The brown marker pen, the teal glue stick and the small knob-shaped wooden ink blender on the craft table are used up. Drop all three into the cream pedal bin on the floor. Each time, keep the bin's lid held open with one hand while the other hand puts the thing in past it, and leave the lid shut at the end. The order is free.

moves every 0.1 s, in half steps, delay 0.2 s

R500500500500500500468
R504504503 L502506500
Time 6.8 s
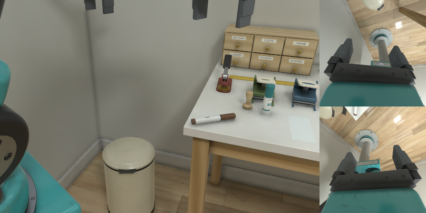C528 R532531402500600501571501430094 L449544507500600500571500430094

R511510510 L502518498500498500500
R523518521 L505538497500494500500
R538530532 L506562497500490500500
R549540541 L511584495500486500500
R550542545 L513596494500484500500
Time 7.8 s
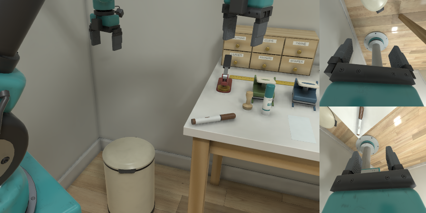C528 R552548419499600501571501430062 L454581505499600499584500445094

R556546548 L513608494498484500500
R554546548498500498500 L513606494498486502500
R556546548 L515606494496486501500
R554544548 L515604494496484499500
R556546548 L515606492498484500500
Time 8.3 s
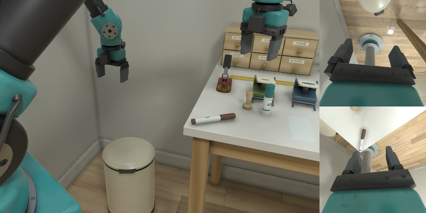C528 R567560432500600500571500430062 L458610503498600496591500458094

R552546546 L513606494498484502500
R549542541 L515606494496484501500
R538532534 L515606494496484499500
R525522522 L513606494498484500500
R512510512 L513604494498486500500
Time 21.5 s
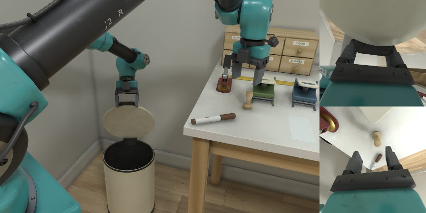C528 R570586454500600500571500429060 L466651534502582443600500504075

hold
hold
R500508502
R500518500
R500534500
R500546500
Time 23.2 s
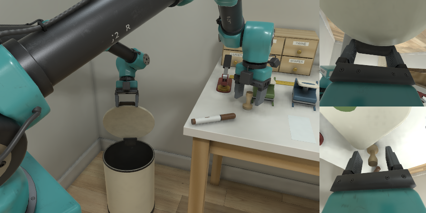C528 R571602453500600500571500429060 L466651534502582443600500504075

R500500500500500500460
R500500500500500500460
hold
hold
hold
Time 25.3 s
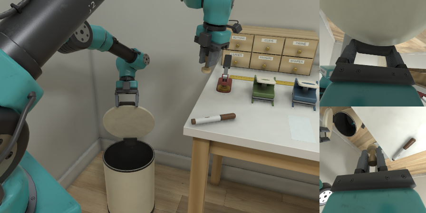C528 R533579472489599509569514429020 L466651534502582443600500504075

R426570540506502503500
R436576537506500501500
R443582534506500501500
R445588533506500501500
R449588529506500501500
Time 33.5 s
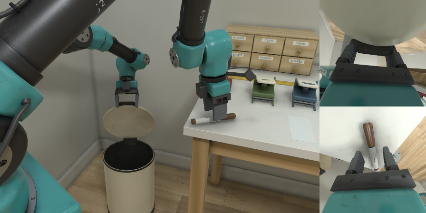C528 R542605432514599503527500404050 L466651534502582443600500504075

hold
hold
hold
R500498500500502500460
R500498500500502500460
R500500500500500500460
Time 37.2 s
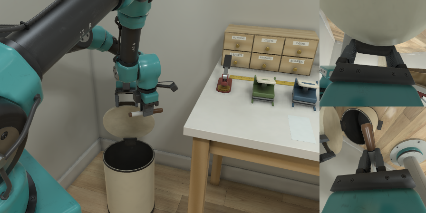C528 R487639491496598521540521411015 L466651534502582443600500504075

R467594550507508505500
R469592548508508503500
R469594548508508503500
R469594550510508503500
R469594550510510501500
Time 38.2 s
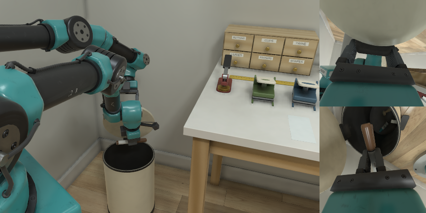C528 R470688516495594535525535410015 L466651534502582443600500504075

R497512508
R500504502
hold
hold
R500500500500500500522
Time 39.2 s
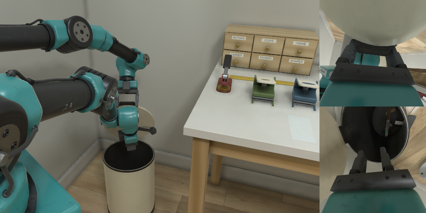C528 R469692518497593537524536410037 L466651534502582443600500504075

R504500488498500502500
R506498475492498501500
R511494453486496502500 L501502492502500500500
R514490429479494505500 L501508478504500499500
R519486410475492507500 L502520458506500499500
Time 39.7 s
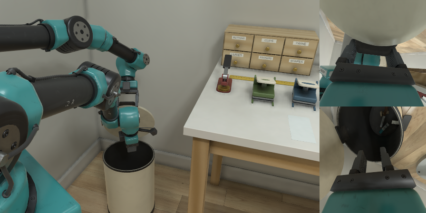C528 R470691512495595531525531408037 L466651533502583444600500504075

R520480398475492507500 L502530440510500499500
R520476390475492509500 L502544428512500500500
R515474391477492509500 L503556422514500500500
R515472391479494509500 L502564426514502502500
R515468391479494507500 L502572430514502502500
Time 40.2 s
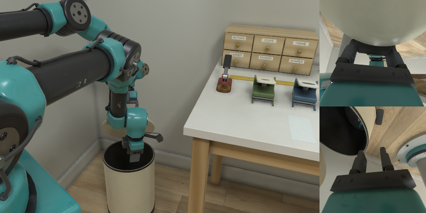C528 R475686485487599509531513406037 L467660517502588453600500505075

R513468395481494507500 L503576438516502502500
R513468393481494509540 L502584442516502502500
R513468395482494510540 L503588452516500502500
R515468395483494508540 L502590458516500502500
R513470405485494508540 L500586468514500502500
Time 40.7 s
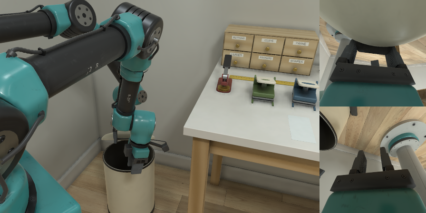C528 R478677455479597491535499406046 L467682499502594466600500504075

R511476421487496506539 L501578476512500502500
R508484445491498505500 L500568484510500501500
R502490468494498503500 L501554490508500501500
R502496484 L501542494508500501500
L500534498506500501500
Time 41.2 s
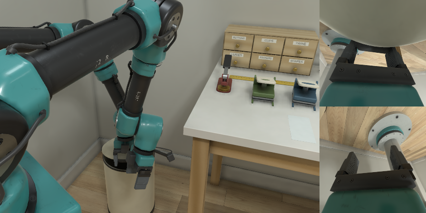C528 R481672437475595481539492408091 L467702493501597477600500504075

R500500500 L500528498504500501500
L500524500504500501500
L500518500
L500514502502500500500
L500510502
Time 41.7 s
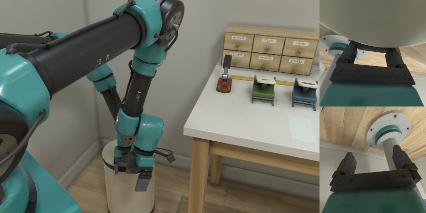C528 R481671436475595481539491408094 L467710492501598481600500504075

L500508502
L500506502
L500504502502500500500
hold
hold
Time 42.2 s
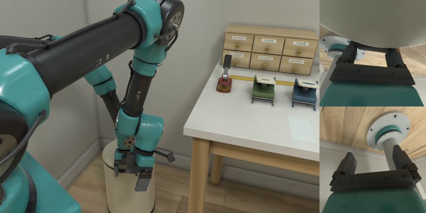C528 R481671436475595481539491408094 L467712492501598483600500504075

hold
L500500500
hold
hold
hold
L500500500500500500512
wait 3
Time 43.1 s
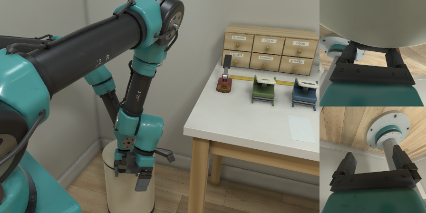C528 R481671436475595481539491408094 L467712492501599483600500504084

L500496500500500500507
L500488502
L499476504
L499458504
L500438502
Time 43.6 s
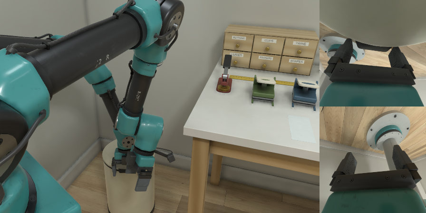C528 R481671436475595481539491408094 L467710492501599483600500504094

L500420502
L500416502
L500426502
L500442500
L498462500
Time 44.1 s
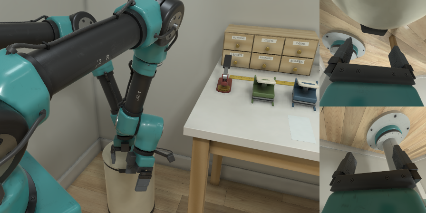C528 R481671436475595481539491408094 L467691493501599483600500504094

L500478500
hold
hold
hold
L500500500
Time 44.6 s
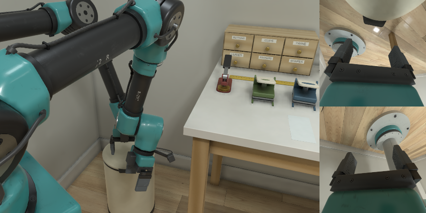C528 R481671437475595481539491408094 L467684493501599483600500504094

hold
hold
hold
hold
hold
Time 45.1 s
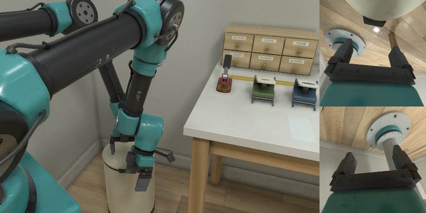C528 R481671436475595481539491408094 L467684493501599483600500504094

hold
hold
hold
hold
hold
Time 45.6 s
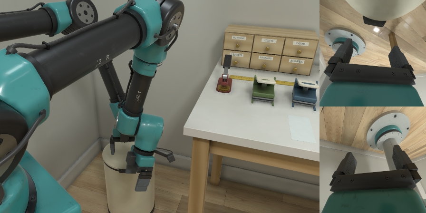C528 R481671436475595481539491408094 L467684493501599483600500504094

done
